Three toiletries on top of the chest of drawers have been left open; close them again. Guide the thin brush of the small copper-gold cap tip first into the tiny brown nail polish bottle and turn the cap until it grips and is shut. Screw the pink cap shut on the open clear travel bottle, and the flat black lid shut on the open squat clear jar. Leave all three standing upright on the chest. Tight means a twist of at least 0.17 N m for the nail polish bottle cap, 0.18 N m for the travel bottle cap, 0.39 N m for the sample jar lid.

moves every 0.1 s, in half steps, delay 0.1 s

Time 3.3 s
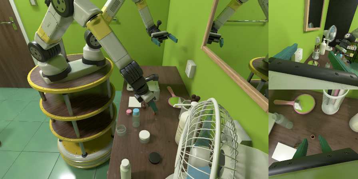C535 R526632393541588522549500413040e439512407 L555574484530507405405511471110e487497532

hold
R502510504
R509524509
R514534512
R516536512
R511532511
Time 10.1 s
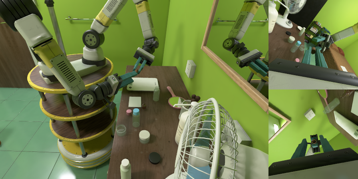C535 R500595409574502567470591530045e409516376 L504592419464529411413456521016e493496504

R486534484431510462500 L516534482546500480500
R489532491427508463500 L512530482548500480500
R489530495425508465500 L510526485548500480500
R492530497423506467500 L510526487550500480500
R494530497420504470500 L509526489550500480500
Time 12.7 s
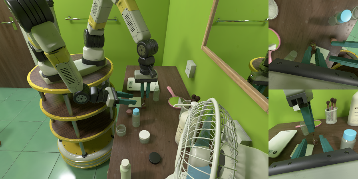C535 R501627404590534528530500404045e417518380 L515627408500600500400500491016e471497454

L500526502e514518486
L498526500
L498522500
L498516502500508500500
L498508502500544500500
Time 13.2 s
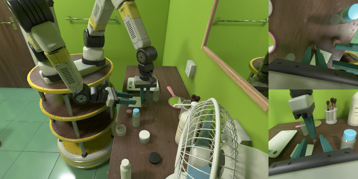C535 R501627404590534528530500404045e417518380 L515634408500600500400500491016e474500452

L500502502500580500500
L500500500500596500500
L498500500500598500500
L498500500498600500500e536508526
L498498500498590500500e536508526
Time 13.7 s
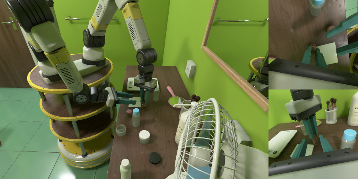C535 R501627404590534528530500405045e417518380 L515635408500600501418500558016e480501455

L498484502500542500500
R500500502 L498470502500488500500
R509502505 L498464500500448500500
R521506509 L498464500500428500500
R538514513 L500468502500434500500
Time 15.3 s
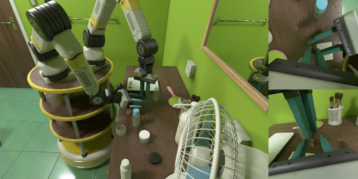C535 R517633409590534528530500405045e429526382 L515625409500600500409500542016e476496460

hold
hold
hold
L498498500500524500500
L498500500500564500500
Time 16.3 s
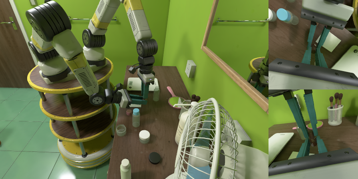C535 R517633409590534528530501404025e429526382 L515625409500600500476500597016e482497465

L498500500500598500500
L498500500500598500500
L498498502500600500500
L498498502500600500500
L498500502500598500500e531518518
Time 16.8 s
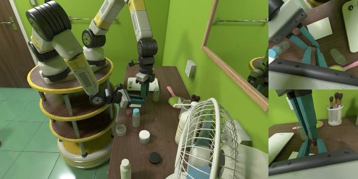C535 R517633409590534528530500405025e429526382 L515625409500600500566500575016e488499470

L498500502500598500500e533520518
L498500502500598500500e530520516
L498498500500598498500e528520515
L498498500500600498500
L498500502500600500500
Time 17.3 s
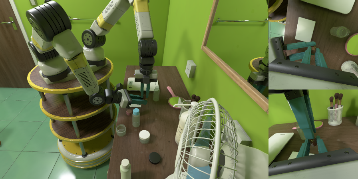C535 R517633409590534528530500405025e429526382 L515625409500600500599500490016e496503476

L498500502500598500500
L498498502500598498500
L498498500500598498500
L498500500500598500500
R500500502500500500500 L500500500500600500500e530530516
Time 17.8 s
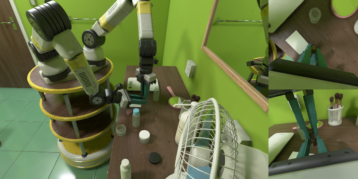C535 R517633409590534528530500405025e429526382 L515626409500600500549500413016e502508481

L500498500500600498500e530532516
L498498500500600500500
L496498501500600500500
L498498500498600500500
L498498500498578500500
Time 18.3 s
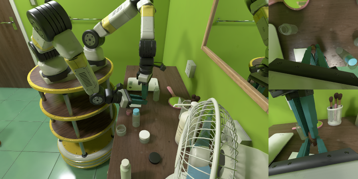C535 R517633409590534527529500404025e429526382 L515626409500600500458500409017e509515486

L498498500500538500500
hold
hold
R498498502500498500521
hold
hold
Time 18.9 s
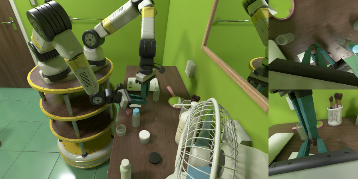C535 R517633409590534527529500404025e429526382 L515626409500600500437500423016e511517487

hold
R492496499
R466488490
R439476481
R427472479
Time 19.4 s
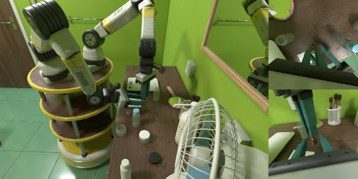C535 R512631408590534528530500404046e427524381 L515626409500600500436500423016e511517487

R431474481 L496502501
R458484489 L498512500
R486494498 L498524500
L498532502
L500536502
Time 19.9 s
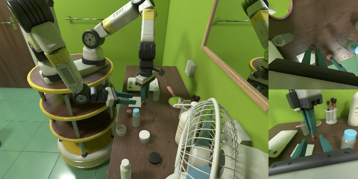C535 R501627404590534528530500405046e417518379 L515630409500600500436500423016e512519486

L500532500
L498522500500500500520e513522494
L498510500
L498502502
hold
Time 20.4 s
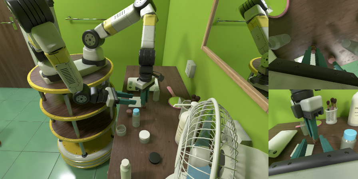C535 R501627404590534528530500405046e417518379 L515636408500600500436500423016e515523485

hold
hold
R496496501
R486492498
R475488493496500501506
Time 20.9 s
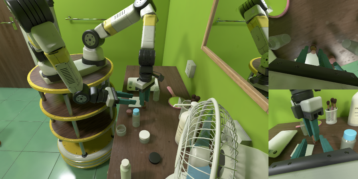C535 R500626404590534528530500405046e417518379 L515636409500600500436500423036e515523485

R472482489479494509500
R474478489462486519500 L498496500
R483478494455480526500 L498482500
R492482497451476528500 L496466501498502498524
R496484497451472528500 L478446505490508497500
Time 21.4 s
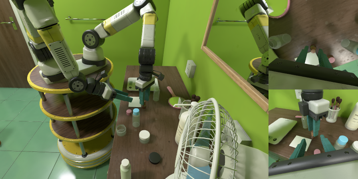C535 R494622402580555525543479412052e412503390 L515634408500600500436500423036e514523485

R498484496455470530500 L459434513479514497500
R499486496459468529500 L450454533469522494500
R501490494459468529500e520474562 L450484553461528491500
R503502492461464529500e547486573 L474498568456530489500e463462626
R503512494466460531500 L504498578454530486500e462478634
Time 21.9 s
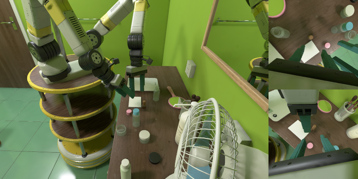C535 R495618400554582517574463443052e411490409 L505623417504596473422486439060e505507504

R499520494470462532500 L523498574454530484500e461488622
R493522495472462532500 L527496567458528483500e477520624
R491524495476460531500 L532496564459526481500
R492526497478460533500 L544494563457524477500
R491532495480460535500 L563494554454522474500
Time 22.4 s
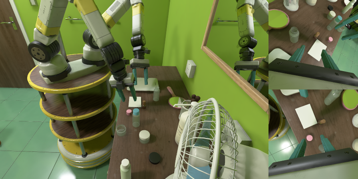C535 R495624398522597508597479485052e428493427 L512623437507576435406482470060e496509540

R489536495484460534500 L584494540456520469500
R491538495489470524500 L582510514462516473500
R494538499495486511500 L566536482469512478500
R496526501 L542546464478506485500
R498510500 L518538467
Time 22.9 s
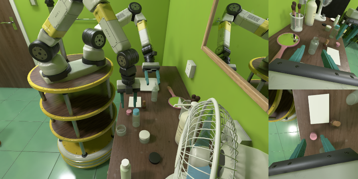C535 R493634397499600500599501511052e443503436 L532627440509546411401499490060e499539565

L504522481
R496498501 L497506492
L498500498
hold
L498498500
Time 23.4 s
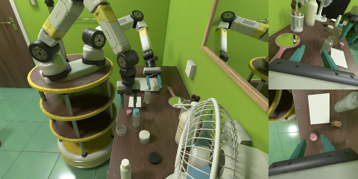C535 R493635397500600500599500511052e444504435 L534632437510544411401500489060e503553567

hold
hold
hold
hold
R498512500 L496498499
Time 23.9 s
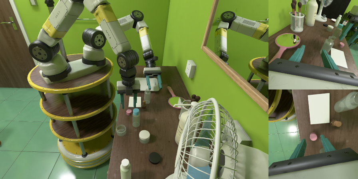C535 R493635397500600500599500511052e444504435 L534632437510544411401500489060e503553567

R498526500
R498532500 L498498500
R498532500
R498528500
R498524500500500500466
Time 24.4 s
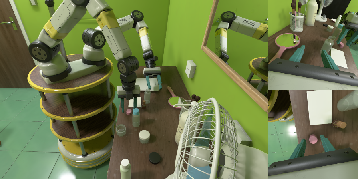C535 R494642397500600500599500511052e447508434 L534632437510544411401500489060e503553567

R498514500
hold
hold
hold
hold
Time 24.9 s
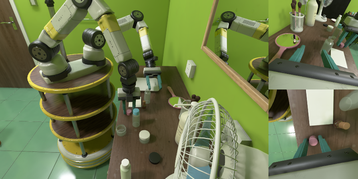C535 R494645397500600500599500511029e449510433 L534632437510544411401500489060e503553567

hold
hold
R498496500 L494498497500502498500
R498482500 L474498487500514498500
R498466500500496498500 L453498476500528500500
R503452506500472498500 L442498471500534500500e535444427
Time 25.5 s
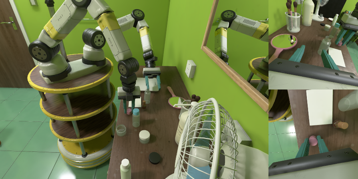C535 R494642397500600500599500512029e448509433 L530632435503544410400500497060e505550564

R507446511500444500500 L442498473500532500500e530460434
R512450515500426502500 L464498486500520500500e519476457
R514458514500416502500 L487498496e508492483
R512466515500412500500 Le503498494
R512470513500412500500
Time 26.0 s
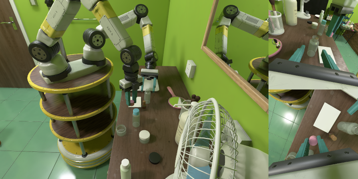C535 R497630401500600500573500568029e441502432 L521631430486543411401500516060e511541552

R512470515500412500500
R512472515502412500500
R512474513502412500500e492498481
R512476513500412500500e492500485
R512478517500412500500
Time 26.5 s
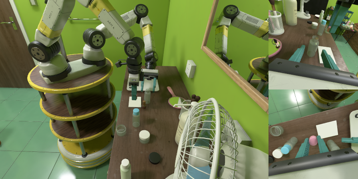C535 R501622404500600500496500600029e436499426 L521632430486543411401500516060e511541551

R512478515500412500500
R514478514500412500500
R514478516500412500500
R514480516500412500500
R514482516500412498500
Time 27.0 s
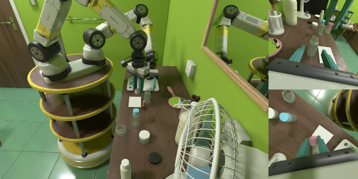C535 R506616409500600500422500563029e433499421 L521632430486543411401500515060e511541551

R516484518502412500500
R519484520500412500500
R519486522500412500500
R519488524500412500500
R523492525500412500500
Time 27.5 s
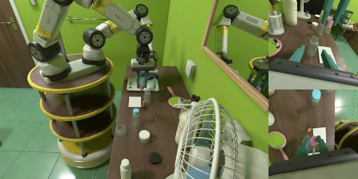C535 R511612414500600500402500482029e434501415 L521631430486543411401500515060e511541551

R526494527502412498500e519522492
R528500529502414498500e523526493
R528506531500422498500
R519516522500448500500
R507522511500476500500
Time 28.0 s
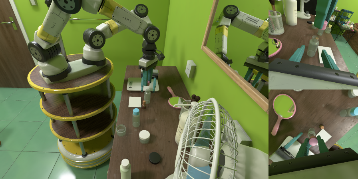C535 R519613422500600500443500418029e438507413 L521632430486544411401500515060e511541551

R501514504
hold
R498498498500500500500
hold
hold
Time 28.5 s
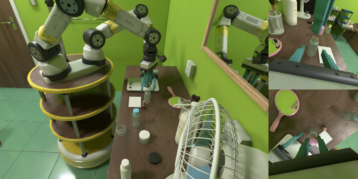C535 R520616423500600500448500414029e441510412 L521631430486543411401500515060e511541551

R496498501
hold
R496498501
hold
R496498501
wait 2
R498500498 L496504486
R498504498 L495512472
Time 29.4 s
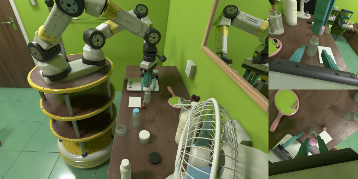C535 R520616423500600500448500414029e441510412 L521632430486544411401500515060e511541551

R500508498 L493516465
R500506500 L493518463
R498506500 L494516467
R498506500 L493510473
L494504487
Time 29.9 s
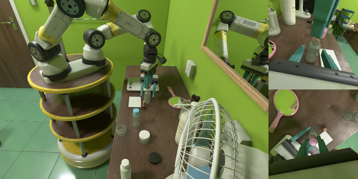C535 R520618422500600500448500414029e441511412 L520636420486543411401500516060e516550547

L498500496
hold
L498498500500500500466
hold
hold
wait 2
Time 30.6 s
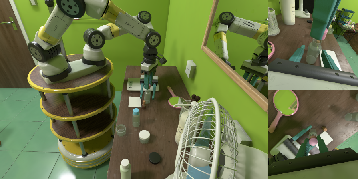C535 R520618422500600500448500414029e442511412 L520637419486543411401500515054e517551547

hold
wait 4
R498504500
R498512500
R498518500
R498520500
